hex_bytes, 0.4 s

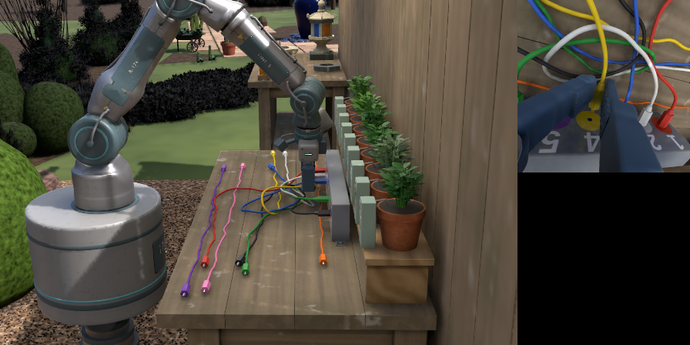R 111 567 1601, 1 98 22, 5 -22 97, 12. Base. Camera 610, -1 31 95, 100 3 0

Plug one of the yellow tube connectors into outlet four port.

73C7F98077F57F6806FFF800800800
